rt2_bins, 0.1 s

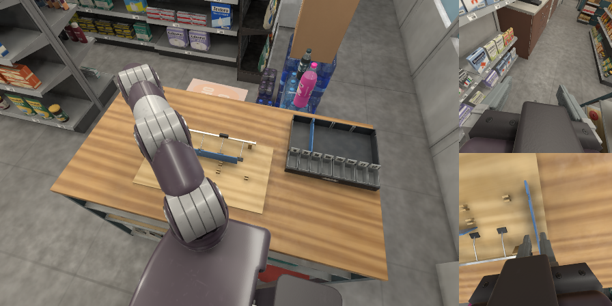R 414 -560 957, 0 7 -100, 100 1 0, 20. L 338 411 1183, 85 18 -50, 21 -98 0, 94. Base. Head -75 58. Camera -41 -68 1719, 13 -51 -85, -97 -26 0

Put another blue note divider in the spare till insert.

0 128 125 128 126 127 128 200 128 128 128 128 128 128 0 128 128 128 128 128
